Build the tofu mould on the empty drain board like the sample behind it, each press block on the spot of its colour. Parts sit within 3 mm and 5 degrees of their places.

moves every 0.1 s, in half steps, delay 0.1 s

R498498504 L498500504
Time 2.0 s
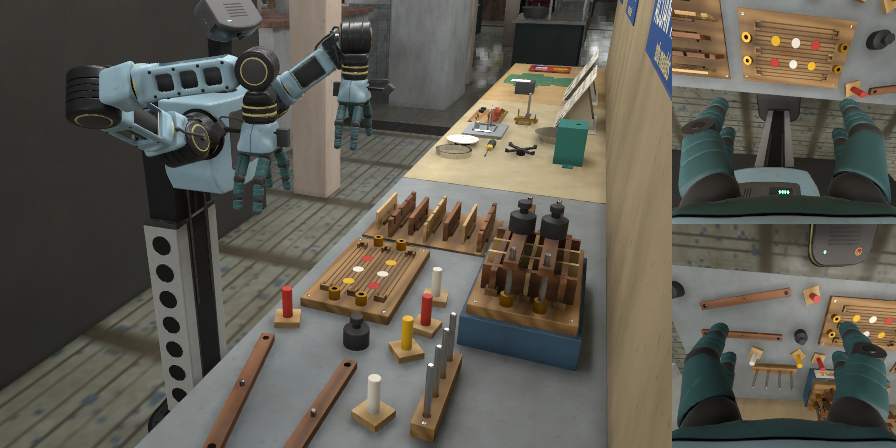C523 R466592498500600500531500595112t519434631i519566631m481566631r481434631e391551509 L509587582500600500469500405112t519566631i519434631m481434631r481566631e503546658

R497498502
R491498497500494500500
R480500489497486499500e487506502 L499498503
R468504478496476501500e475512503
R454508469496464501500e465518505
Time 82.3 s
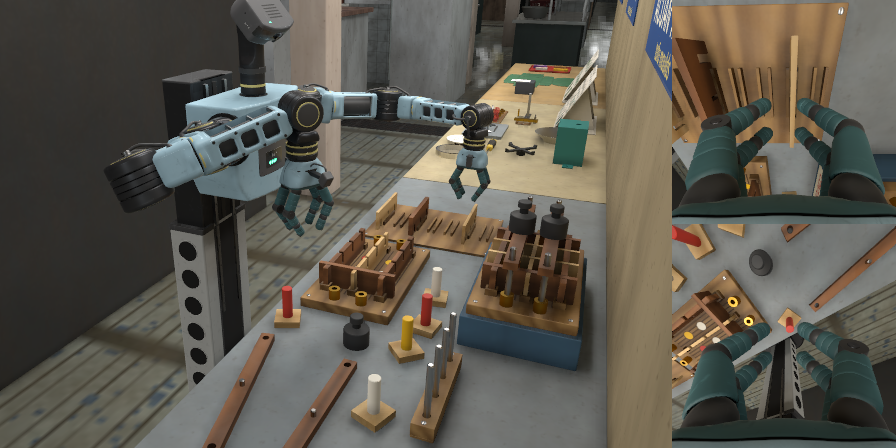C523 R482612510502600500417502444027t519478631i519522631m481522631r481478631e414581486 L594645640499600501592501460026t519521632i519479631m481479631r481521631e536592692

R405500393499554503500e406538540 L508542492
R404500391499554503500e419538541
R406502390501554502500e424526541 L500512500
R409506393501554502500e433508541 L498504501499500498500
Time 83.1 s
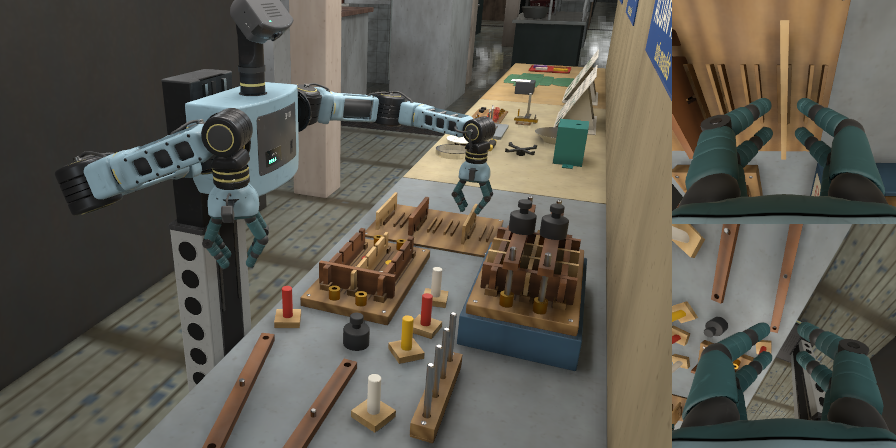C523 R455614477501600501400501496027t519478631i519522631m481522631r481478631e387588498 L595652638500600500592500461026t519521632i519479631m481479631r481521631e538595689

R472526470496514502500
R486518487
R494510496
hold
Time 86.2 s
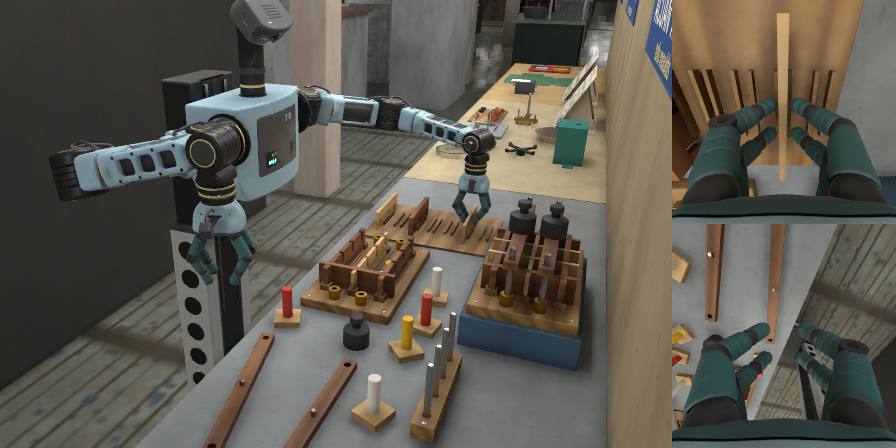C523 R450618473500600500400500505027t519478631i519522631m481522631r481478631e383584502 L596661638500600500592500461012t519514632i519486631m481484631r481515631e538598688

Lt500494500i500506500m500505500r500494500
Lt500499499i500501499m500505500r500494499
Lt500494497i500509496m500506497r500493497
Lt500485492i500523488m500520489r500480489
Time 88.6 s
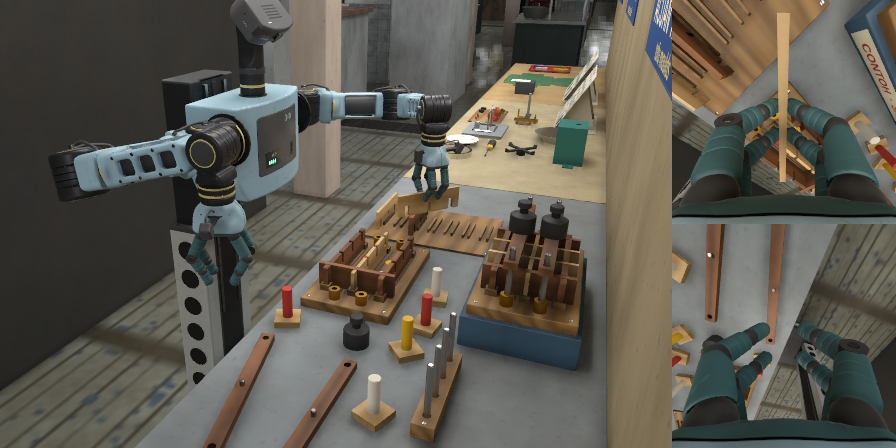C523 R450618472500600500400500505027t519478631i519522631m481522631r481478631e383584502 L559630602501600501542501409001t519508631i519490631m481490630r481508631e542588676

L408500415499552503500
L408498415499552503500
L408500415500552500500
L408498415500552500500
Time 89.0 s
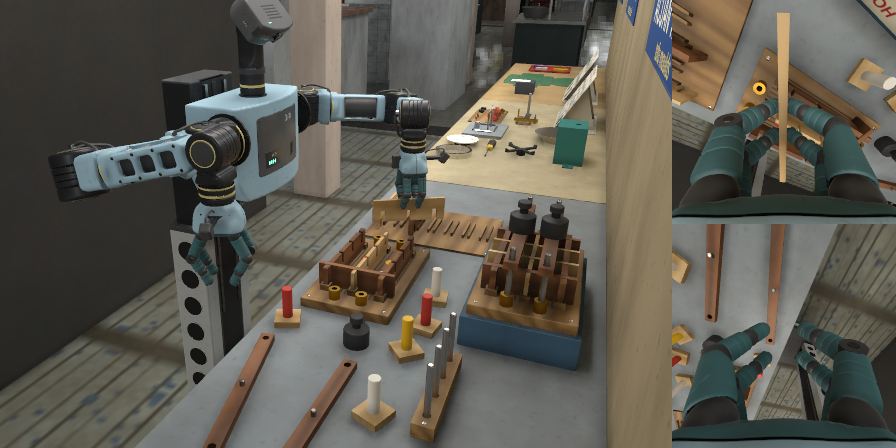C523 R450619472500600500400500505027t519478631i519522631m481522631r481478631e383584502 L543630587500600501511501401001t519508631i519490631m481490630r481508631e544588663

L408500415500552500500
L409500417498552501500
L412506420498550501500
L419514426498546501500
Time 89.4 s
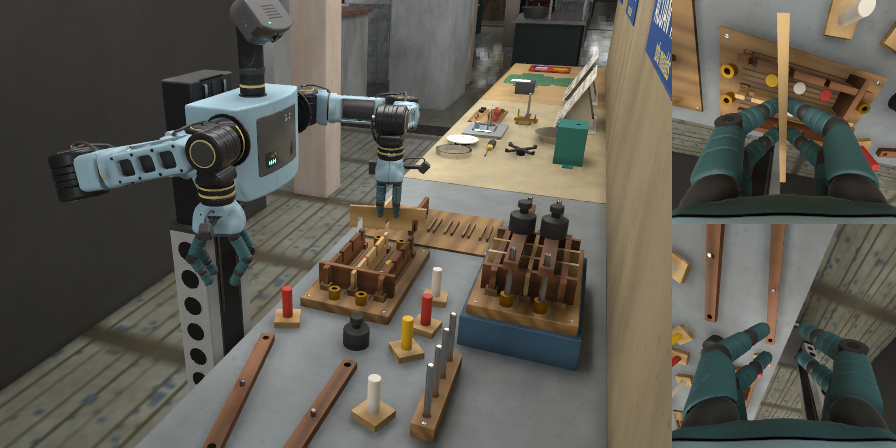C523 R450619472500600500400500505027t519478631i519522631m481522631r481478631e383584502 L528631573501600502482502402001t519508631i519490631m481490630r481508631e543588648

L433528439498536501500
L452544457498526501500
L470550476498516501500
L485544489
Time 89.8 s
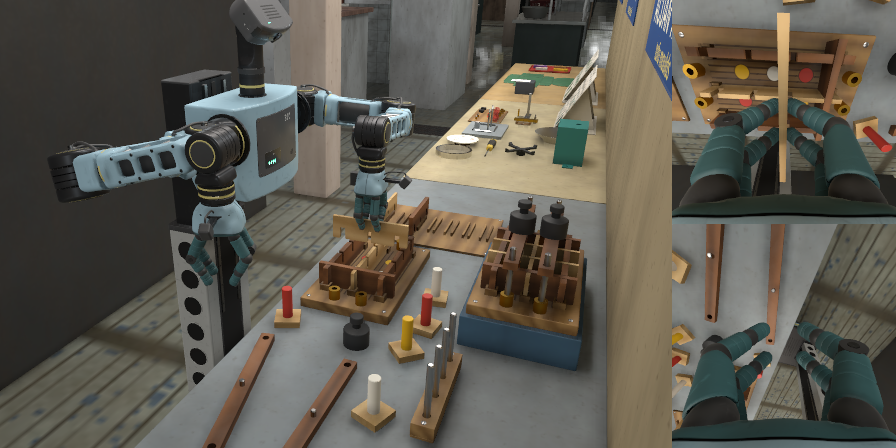C523 R450619472500600500400500505027t519478631i519522631m481522631r481478631e383584502 L518635563501600502464502407001t519508631i519490631m481490630r481508631e539589636

L493532499
hold
L499506503500500500500
hold
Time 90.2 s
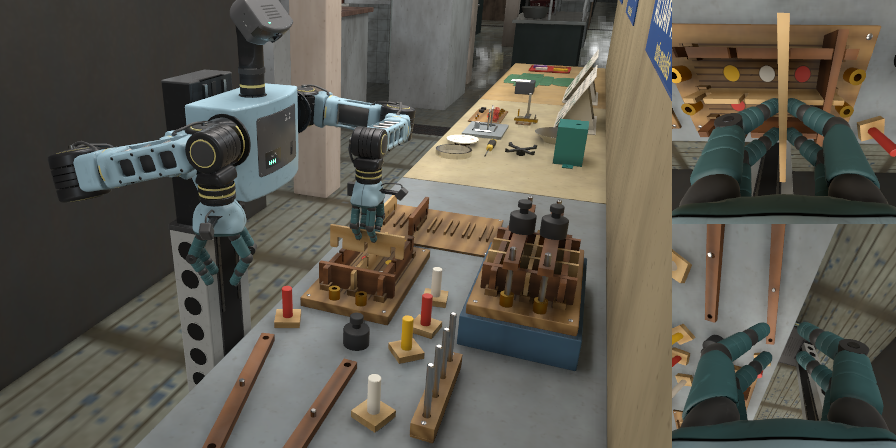C523 R450618472500600500400500505027t519478631i519522631m481522631r481478631e383584502 L517641562501600501461501408001t519508631i519490631m481490630r481508631e538592635

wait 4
L498500501
L497504499498502501500
L497508499
L498510501
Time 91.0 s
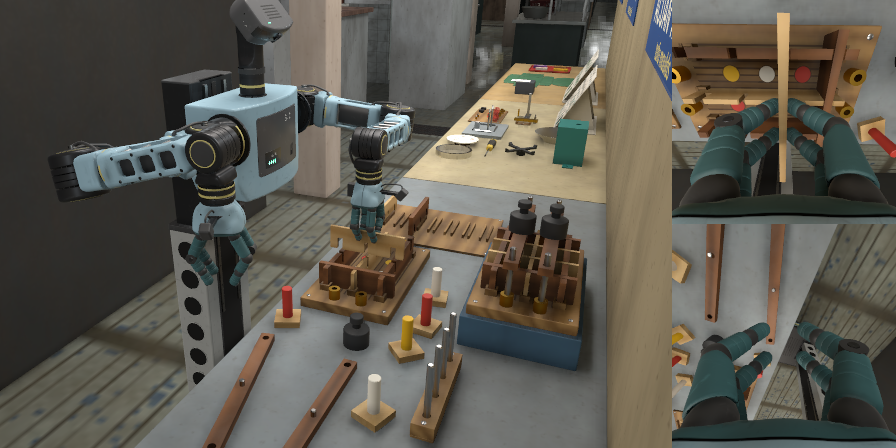C523 R450619472500600500400500505027t519478631i519522631m481522631r481478631e383584502 L517641562500600501461501408001t519508631i519490631m481490630r481508631e538592634

L499512503500500500500
L499514503
L499514503
L499514503
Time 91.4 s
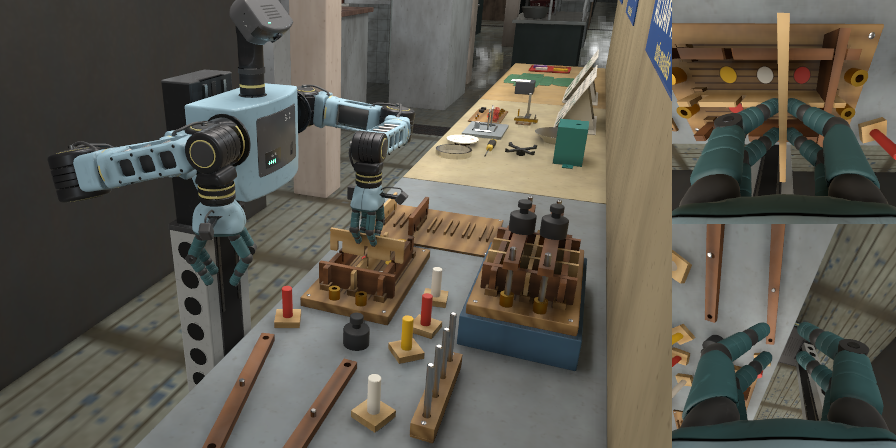C523 R450619472500600500400500505027t519478631i519522631m481522631r481478631e383584502 L517643561500600501461501408001t519508631i519490631m481490630r481508631e538593634

L499514503
L499514503
L499514503
L499514503
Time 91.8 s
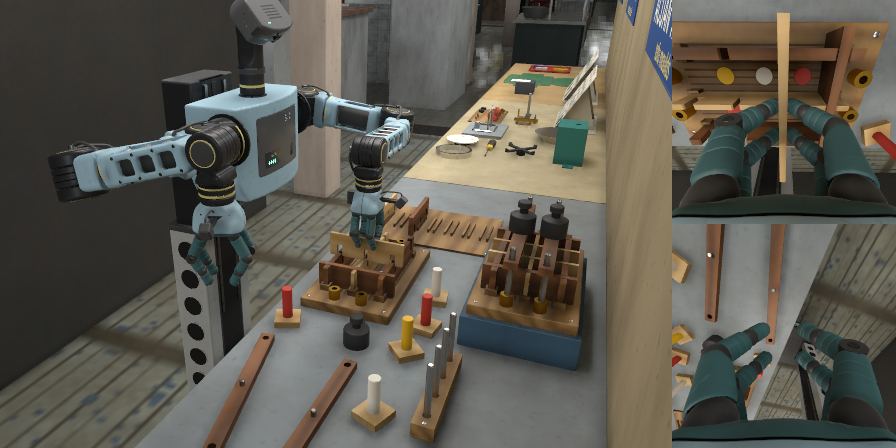C523 R450619472500600500400500505027t519478631i519522631m481522631r481478631e383584502 L517645561500600501461501408001t519508631i519490631m481490630r481508631e538594635

L499514503
L499514503
L499514503
L499514503
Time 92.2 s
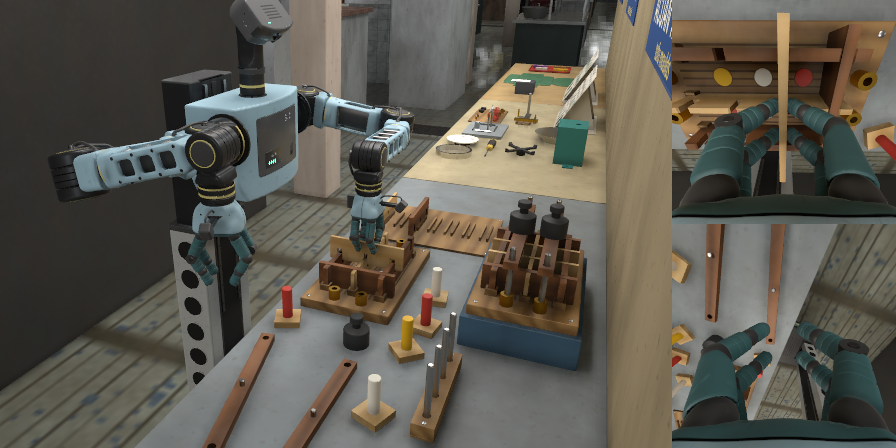C523 R450619472500600500400500505027t519478631i519522631m481522631r481478631e383584502 L517648561500600501461501408001t519508631i519490631m481490630r481508631e538595635

L499514503
L499514503
L499514503
L499514503t500478488i500536474m500534476r500467476
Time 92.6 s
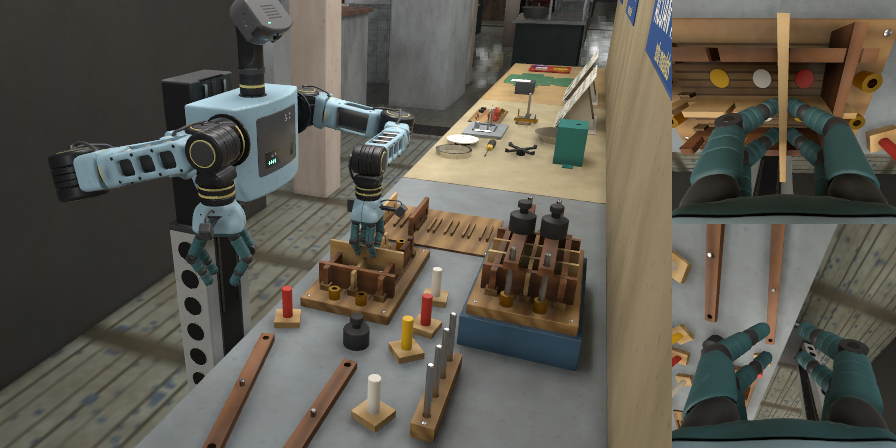C523 R450619472500600500400500505027t519478631i519522631m481522631r481478631e383584502 L517650561500600501461501408001t519508631i519490631m481490630r481508631e538596635

L499514503
L499514503
L499514503
L499514503
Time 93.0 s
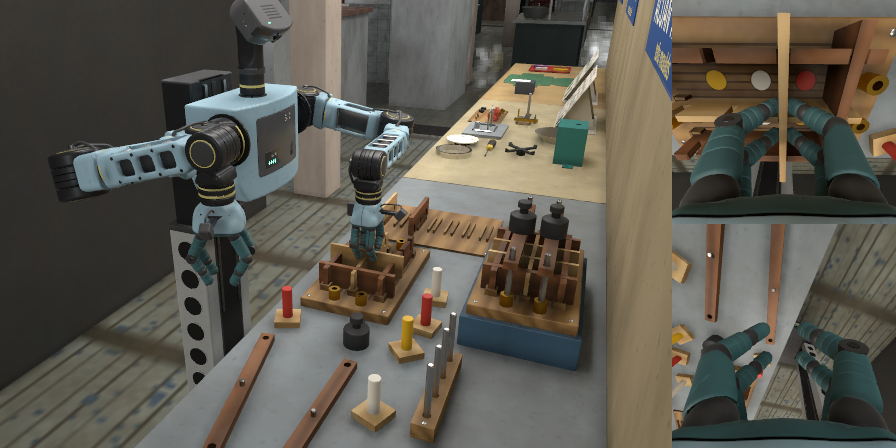C523 R450619472500600500400500505027t519478631i519522631m481522631r481478631e383584502 L517653561500600501461501408001t519508631i519490631m481490630r481508631e538597635

L499514503
L499514503
L499514503
L499512503
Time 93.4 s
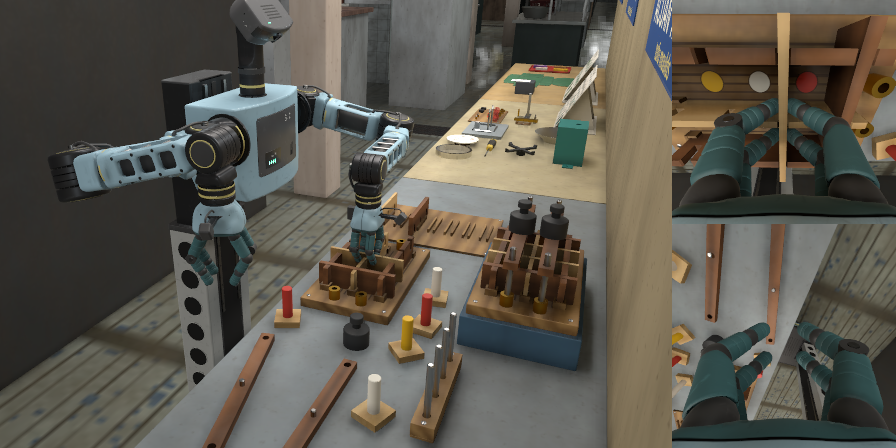C523 R450619472500600500400500505027t519478631i519522631m481522631r481478631e383584502 L517655561500600501461501408001t519508631i519490631m481490630r481508631e537598635

L499508503
hold
hold
hold
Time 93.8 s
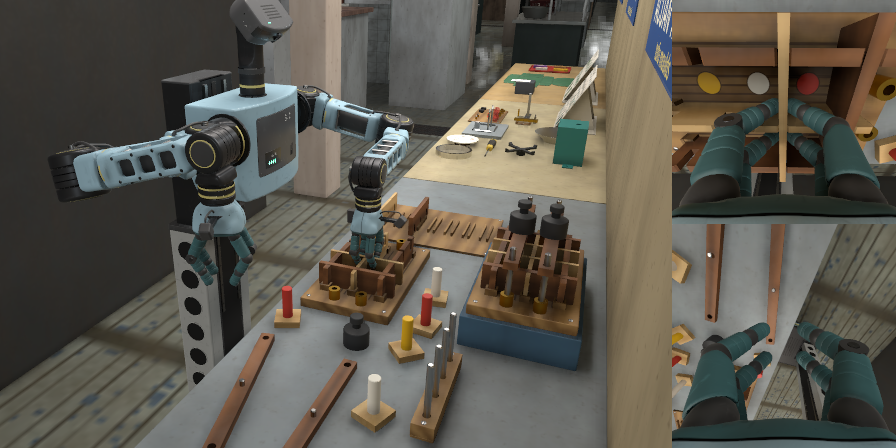C523 R450618472500600500400500505027t519478631i519522631m481522631r481478631e383584502 L517657561500600501461501408001t519508631i519490631m481490630r481508631e537599635

L499500503t500488495i500520490m500519490r500481490
Lt500499500i500499500m500501500r500501500
Lt500502500i500498500m500498500r500502500
Lt500504500i500496500m500496500r500504500
Lt500511500i500491500m500490500r500510500
Lt500512500i500489500m500488500r500512500
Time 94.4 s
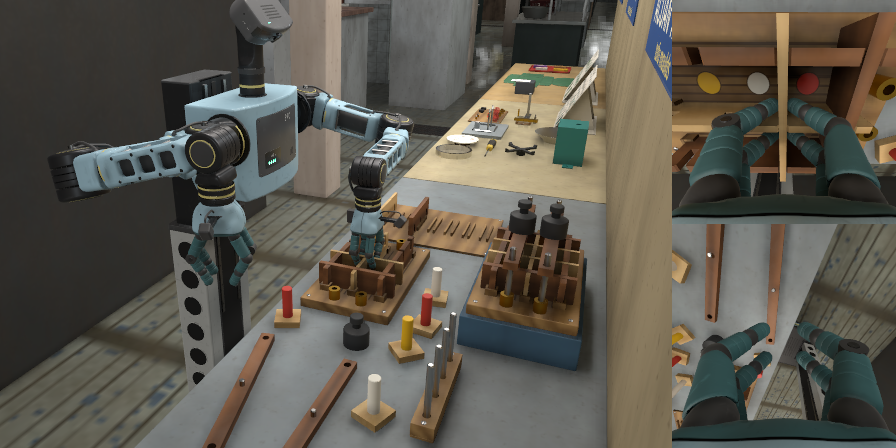C523 R450619472500600500400500505027t519478631i519522631m481522631r481478631e383584502 L517657561500600501461501408007t519511631i519487631m481488631r481511631e537599635

Lt500508500i500493500m500493500r500509500
Lm500498500r500504500
hold
hold
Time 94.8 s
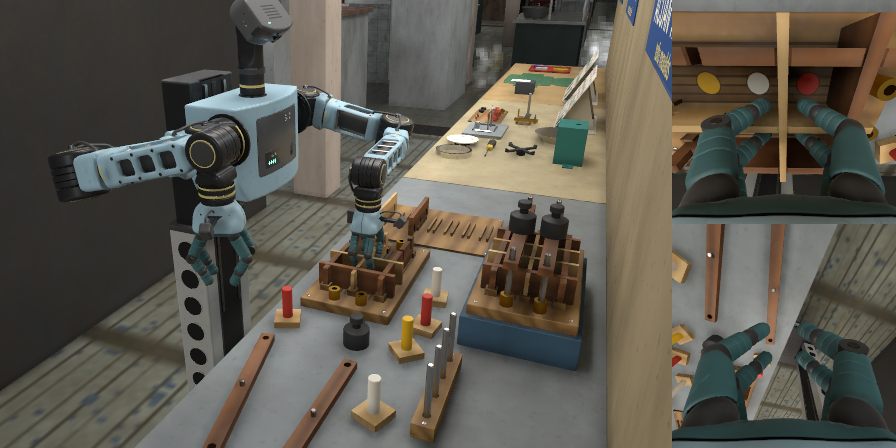C523 R450619472500600500400500505027t519478631i519522631m481522631r481478631e383584502 L517657561500600501461501408026t519521631i519479632m481478631r481521631e537599635

L499492503
L499480503
L501460508500498500500
L503438518500492500500
L509426537500484500500
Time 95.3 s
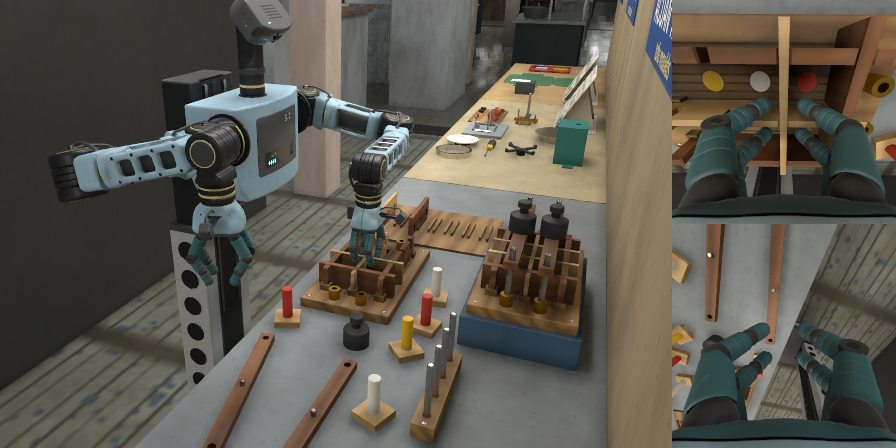C523 R450619472500600500400500505027t519478631i519522631m481522631r481478631e383584502 L517654562500600501461501408026t519521631i519479631m481479631r481521631e538598635

L516430563500472500500
L523444586500462500500
L528464603500456500500
L530478611500452500500
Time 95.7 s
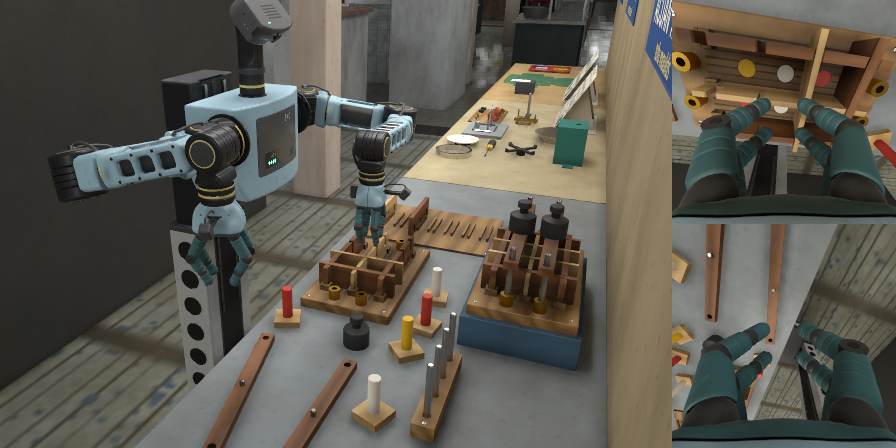C523 R450619472500600500400500505027t519478631i519522631m481522631r481478631e383584502 L520643571500600500476500403026t519521631i519478631m481479631r481521631e541594642

L529490616500450500500
L528496618502448499500
L528498618503448501500
L526500619503448501500
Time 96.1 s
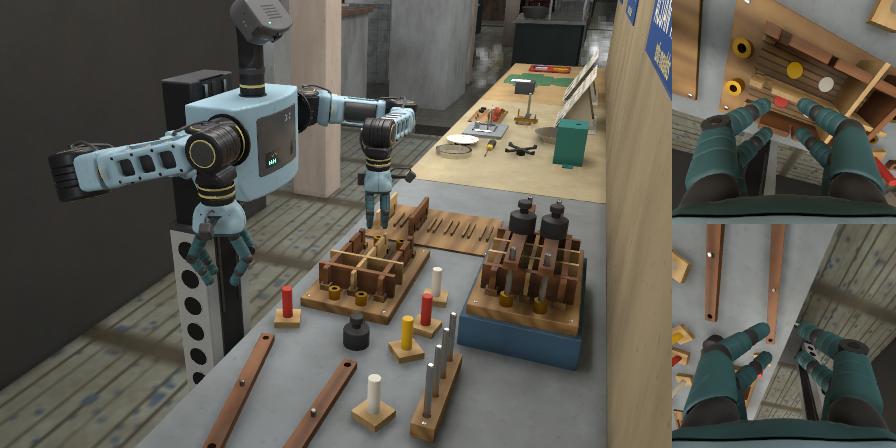C523 R450618472500600500400500505027t519478631i519522631m481522631r481478631e383584502 L525641589501600499503499400026t519521631i519478631m481479631r481521631e544593660

L525500620503448501500
L522500619502448499500
L522500619502446499500
L522500619500446500500
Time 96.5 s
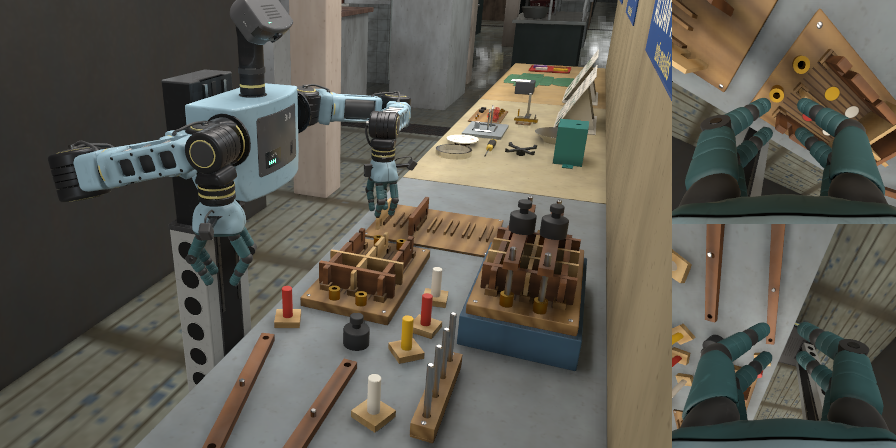C523 R450618472500600500400500505027t519478631i519522631m481522631r481478631e383584502 L528641605500600500527500404026t519521631i519478631m481479631r481521631e541593680

L522502619501448502500
L520502620501448502500
L518500620503448501500
L518500620502448499500
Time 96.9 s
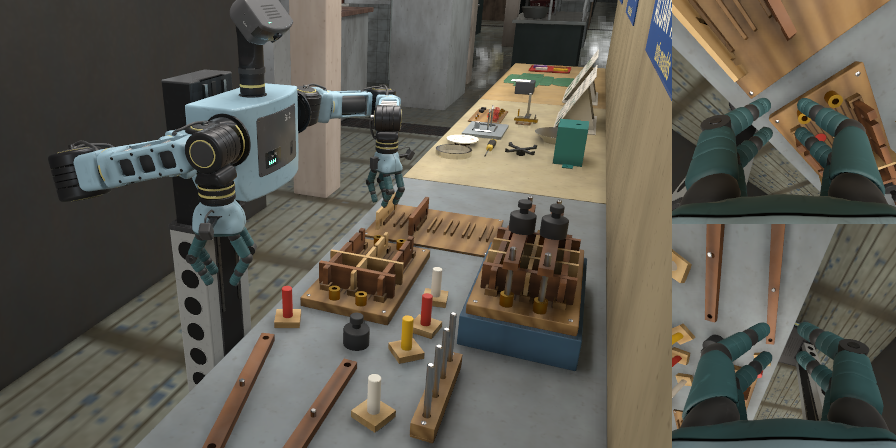C523 R450618473500600500400500505027t519478631i519522631m481522631r481478631e383584502 L532641625500600499556499417026t519521631i519478631m481479631r481521631e532592699

L516500619502448499500
L516502619500448500500
L515506617500448500500
L513514614503450501500
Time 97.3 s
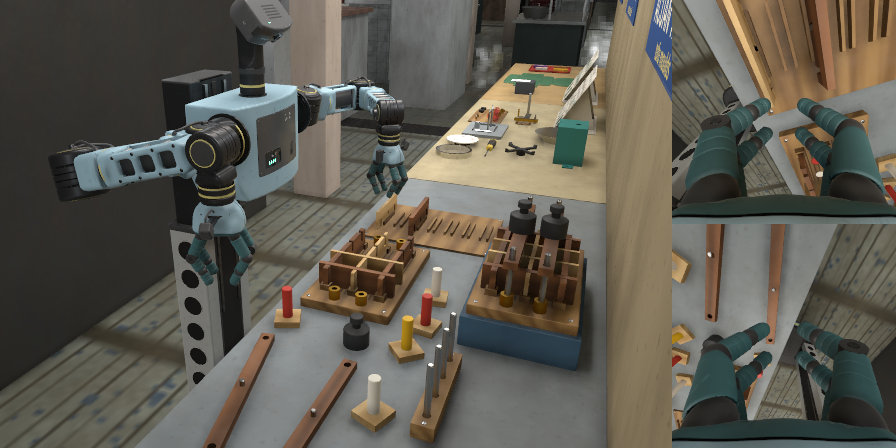C523 R450618473500600500400500505027t519478631i519522631m481522631r481478631e383584502 L535641644500600499577499436026t519521631i519478631m481479631r481521631e517589716

L511522604503454501500
L508534586502464499500
L505546563502474499500
L503550538
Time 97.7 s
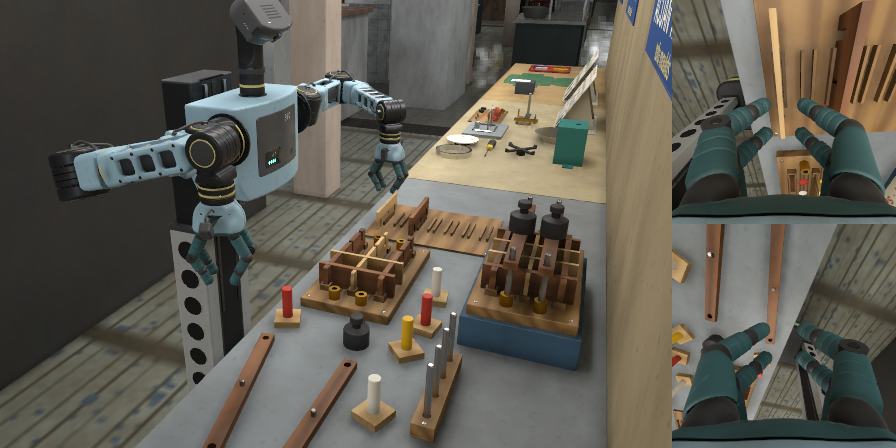C523 R450618473500600500400500505027t519478631i519522631m481522631r481478631e383584502 L537645659500600500590500457026t519521631i519478631m481479631r481521631e501585725

L500544520500492500500
L499532509
hold
hold
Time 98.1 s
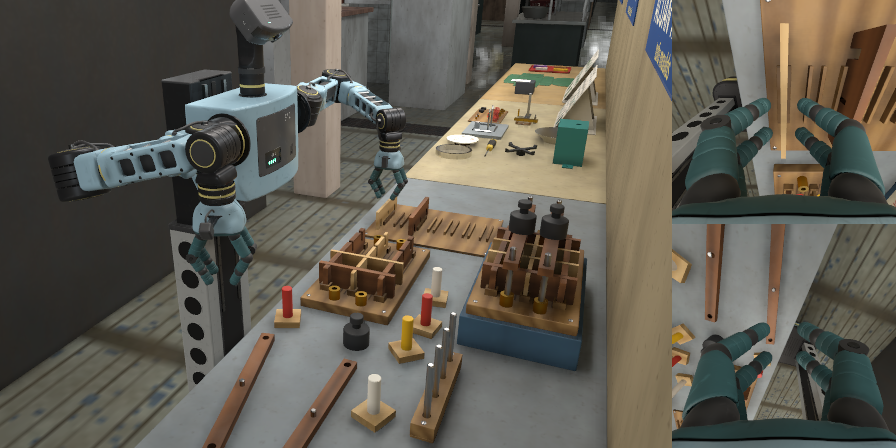C523 R450618473500600500400500505027t519478631i519522631m481522631r481478631e383584502 L538652663500600500592500461026t519521631i519478631m481479631r481521631e497584727

hold
hold
L500510500
L500520500502500499500
L500534500
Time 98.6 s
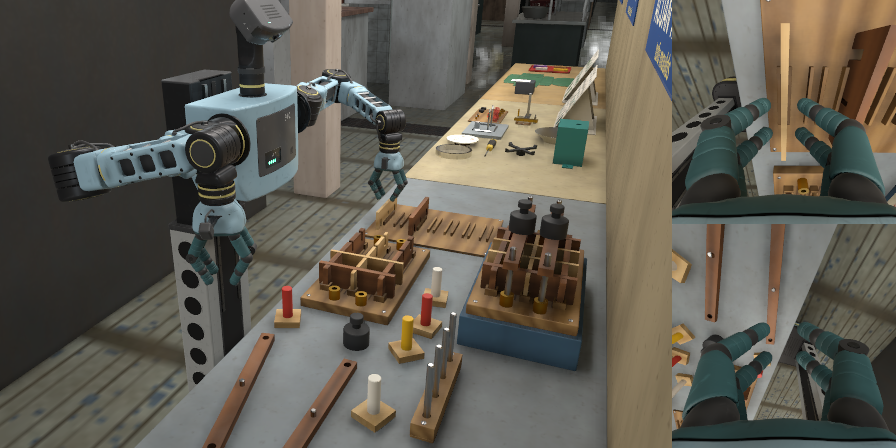C523 R450618473500600500400500505027t519478631i519522631m481522631r481478631e383584502 L538653663500600500592500461026t519521631i519478631m481479631r481521631e497584727

L498542501
L499540503
L498530501
L498518501
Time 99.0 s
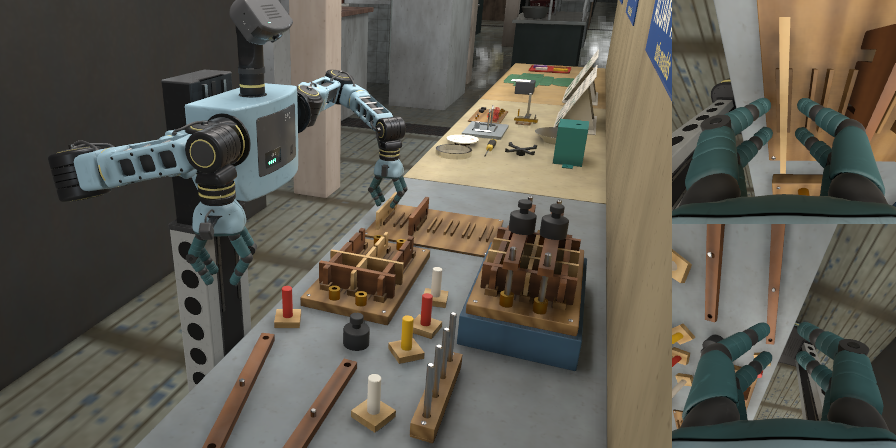C523 R450618473500600500400500505027t519478631i519522631m481522631r481478631e383584502 L538658663500600500592500461026t519521631i519478631m481479631r481521631e499585726

hold
hold
hold
hold
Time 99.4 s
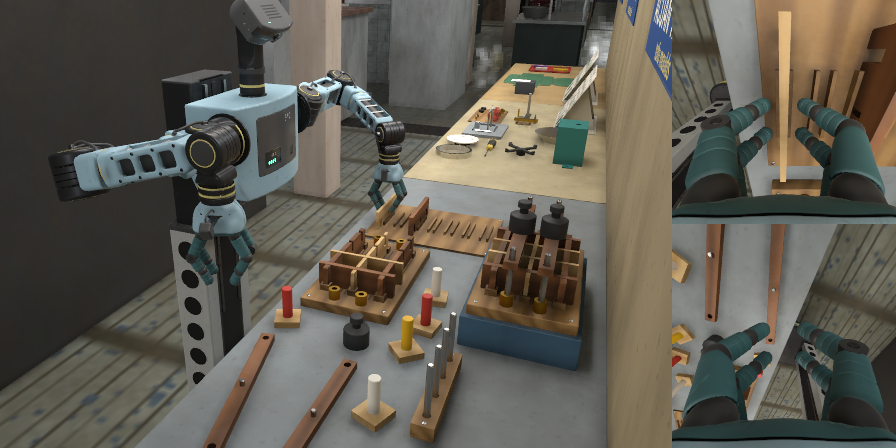C523 R450618473500600500400500505027t519478631i519522631m481522631r481478631e383584502 L538661663500600501592500461026t519521631i519478631m481479631r481521631e500585726

Lt500495500i500506500m500505500r500495500
hold
Lt500495500i500506500m500505500r500495500
Lt500495500i500506500m500505500r500495500
Lt500495500i500506500m500505500r500495500
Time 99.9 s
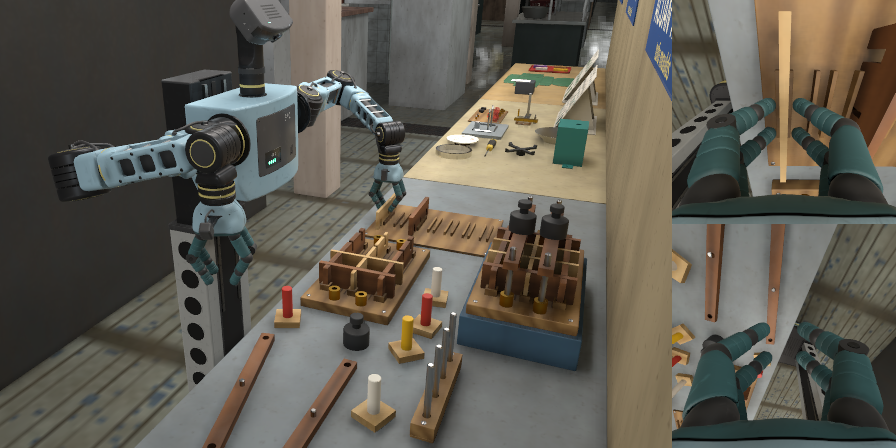C523 R450618473500600500400500505027t519478631i519522631m481522631r481478631e383584502 L538661663500600500592500461015t519516631i519484631m481484631r481516631e500585726

Lt500495500i500506500m500505500r500495500
Lt500495500i500506500m500505500r500495500
Lt500495500i500506500m500505500r500495500
Lt499500500i500501499m500505500r500497500
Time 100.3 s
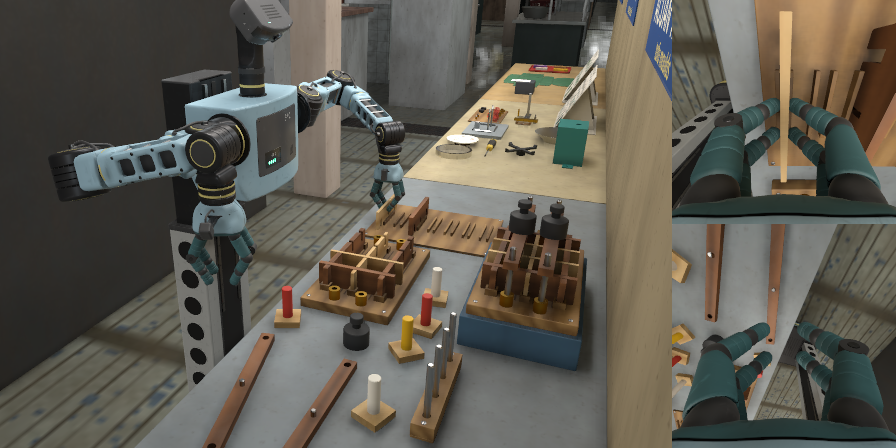C523 R450618473500600500400500505027t519478631i519522631m481522631r481478631e383584502 L538661663500600501592500461005t519511632i519489632m481489631r481511631e500585726

Lt500491496i500515493m500513494r500487494
Lt500482490i500528483m500525485r500474485
Lt500475485i500537474m500534476r500465475
L501492502i500535475
L498480501t500477486m500532477
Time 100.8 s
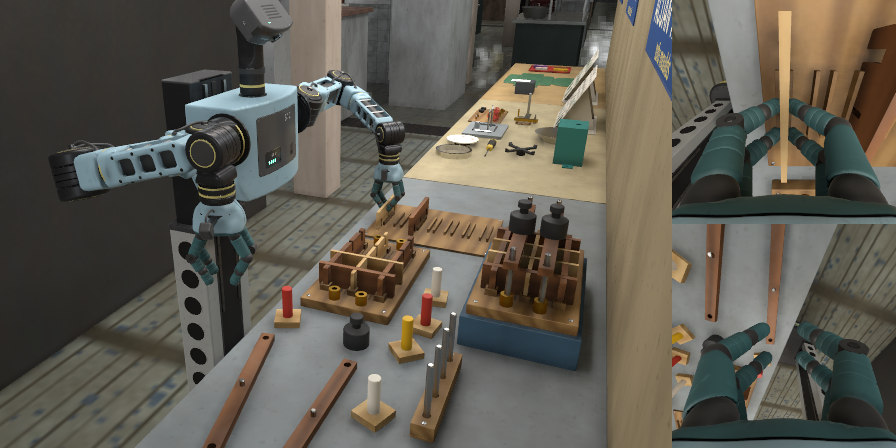C523 R450618473500600500400500505027t519478631i519522631m481522631r481478631e383584502 L538661663500600500592500461001t519509631i519491631m481492631r481509631e500585726

L499454498500502500500r500467477
L499424492500506500500i500535475
L496400476500514500500
L493388453500524500500
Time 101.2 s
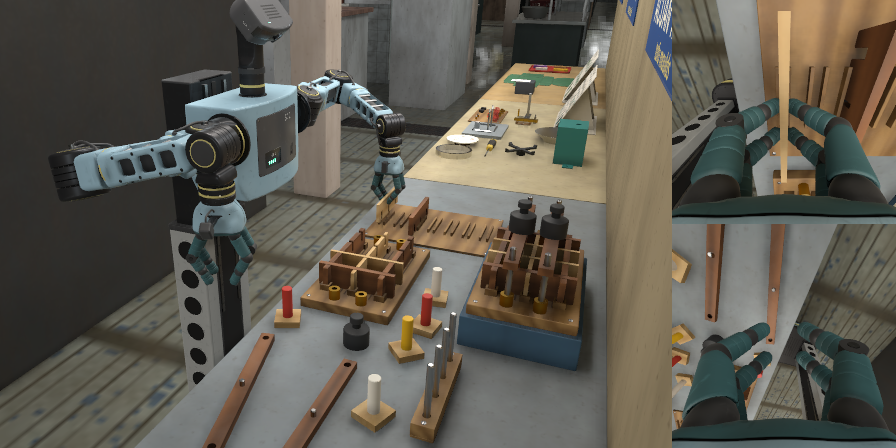C523 R450618473500600500400500505027t519478631i519522631m481522631r481478631e383584502 L538653662500600500592500460001t519509630i519491631m481492631r481509631e499584726

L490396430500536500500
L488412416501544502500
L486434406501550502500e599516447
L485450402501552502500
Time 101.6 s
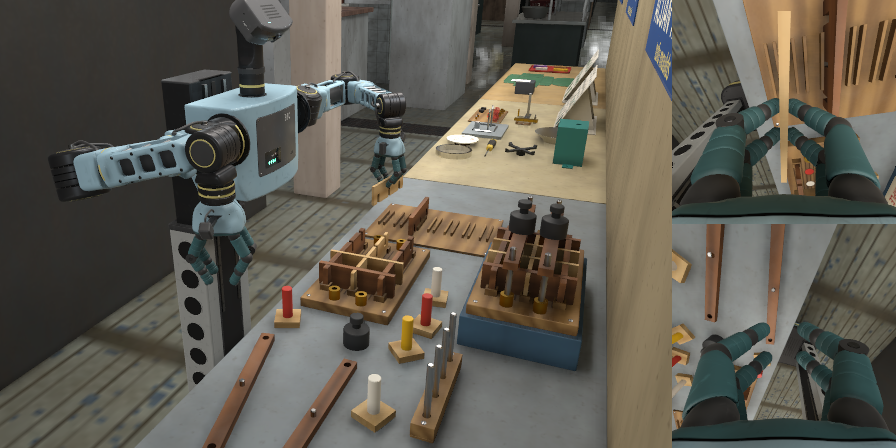C523 R450618473500600500400500505027t519478631i519522631m481522631r481478631e383584502 L537638651501600501582500443001t519509630i519491631m481492631r481509631e506586723

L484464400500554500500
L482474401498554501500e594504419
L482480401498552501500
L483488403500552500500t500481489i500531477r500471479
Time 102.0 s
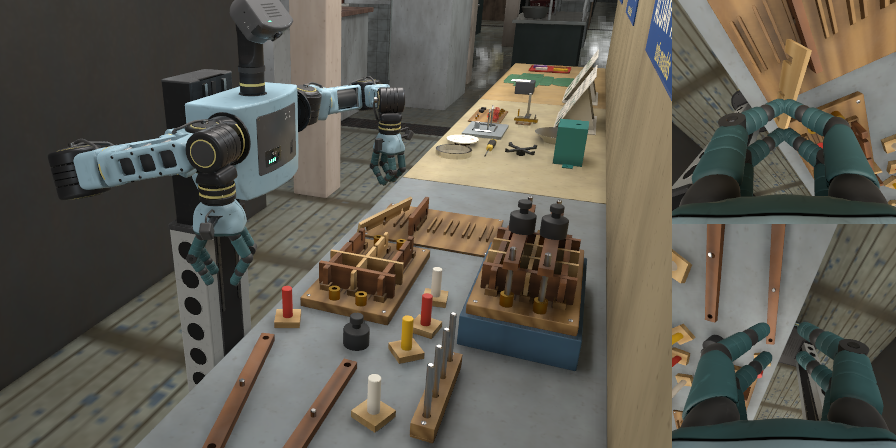C523 R450619473500600500400500505027t519478631i519522631m481522631r481478631e383583502 L534632635500600501563501422000t519505628i519495630m481496629r481505629e522588712

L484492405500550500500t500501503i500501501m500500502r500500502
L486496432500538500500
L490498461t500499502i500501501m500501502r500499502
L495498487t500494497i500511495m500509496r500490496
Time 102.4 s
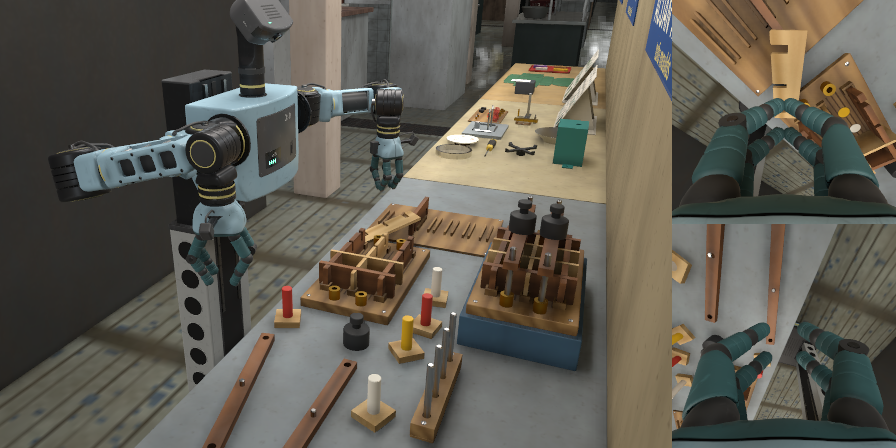C523 R450619472500600500400500505027t519478631i519522631m481522631r481478631e383584502 L532631622500600502541502409000t519507631i519493632m481493631r481507631e534588697

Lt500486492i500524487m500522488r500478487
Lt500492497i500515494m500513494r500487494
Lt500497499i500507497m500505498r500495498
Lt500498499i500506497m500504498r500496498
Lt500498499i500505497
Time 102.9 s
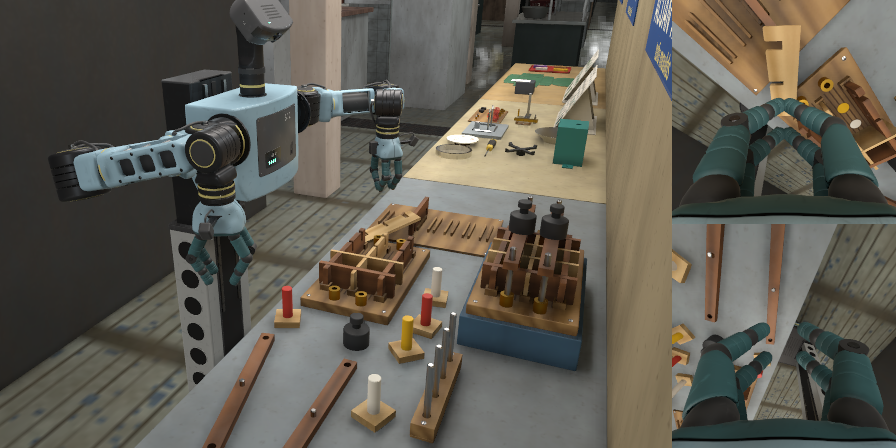C523 R450618473500600500400500505027t519478631i519522631m481522631r481478631e383584502 L532630621500600501539501408000t519506631i519494632m481494631r481506631e535588695

hold
Lm500504498
hold
L502500504t500499499i500504498m500503498r500497498
L509504507502500495500t500509501i500493501m500492501r500508501
L523508514504498490500t500522502i500474502m500474502r500526502
L548518527507498480500t500531501i500464500m500464500r500536500
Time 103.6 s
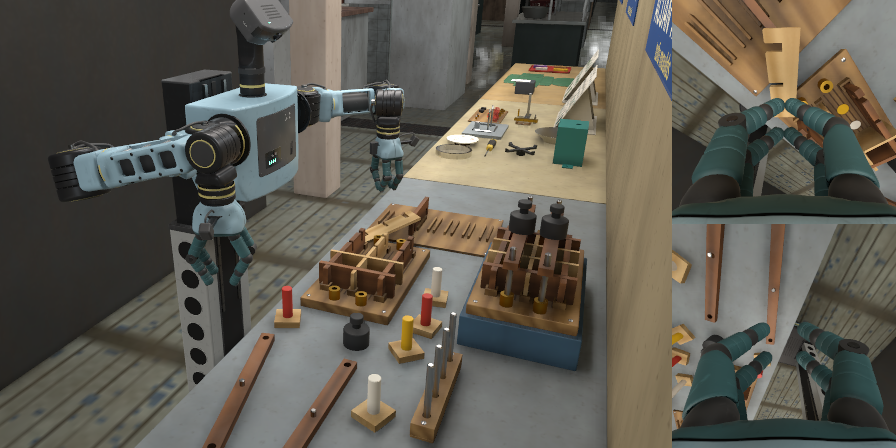C523 R450618472500600500400500505027t519478631i519522631m481522631r481478631e383584502 L533631621501600502539501408004t519511631i519491632m481490631r481510631e535588695

L568528538508496473500t500528499i500469499m500470499
L580544545509496470500i500482498
L575558544509496470500m500493499
L555568533508498477500
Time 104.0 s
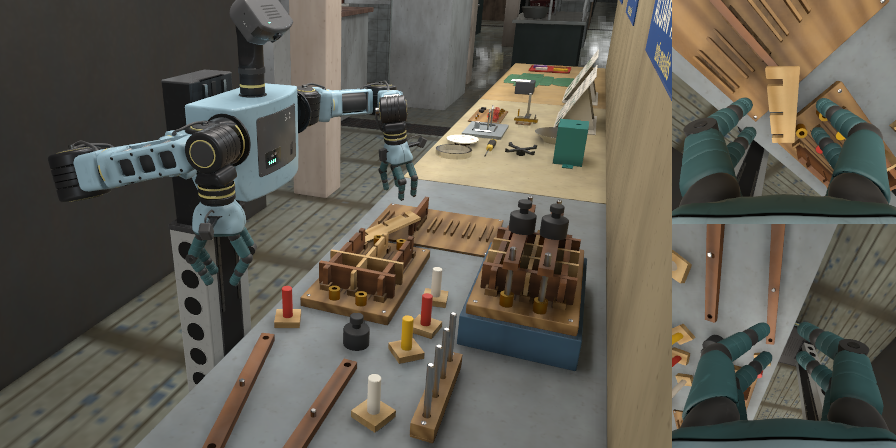C523 R450618472500600500400500505027t519478631i519522631m481522631r481478631e383584502 L543636626514599506541500409068t519542631i519458632m481458631r481542631e533589698

L533570521506500482500
L515556511502500490500t500499500i500501500r500499500
L506540504r500499500
L502524504
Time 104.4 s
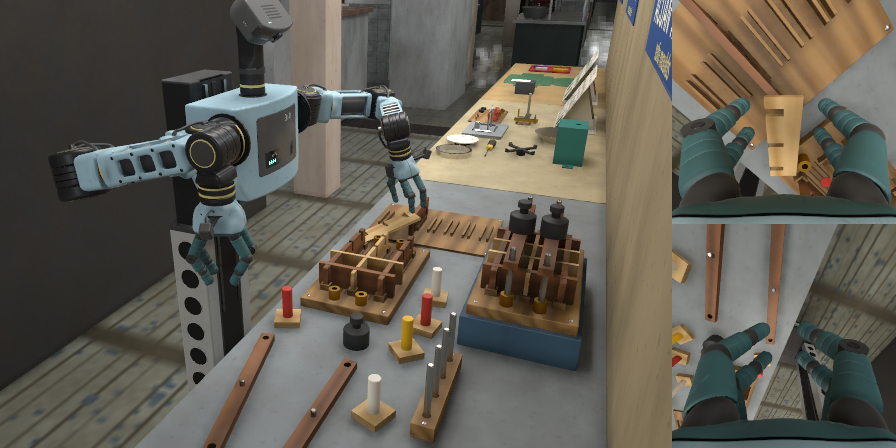C523 R450618473500600500400500505027t519478631i519522631m481522631r481478631e383584502 L549646630522597509542499409070t519543631i519457632m481457631r481543631e531593701

hold
hold
hold
hold
L498510501
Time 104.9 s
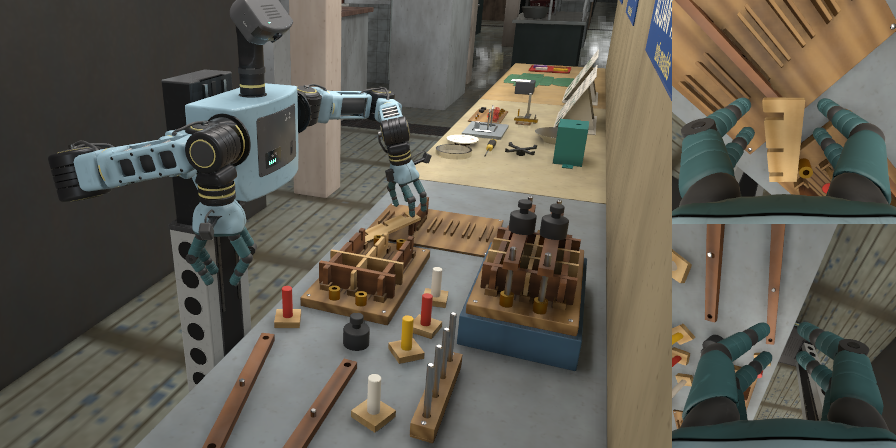C523 R450618473500600500400500505027t519478631i519522631m481522631r481478631e383584502 L550648630523597509542499409069t519542631i519457632m481457631r481543631e531594701

L498522501502500499500
L498534501
L498538501
L498534501
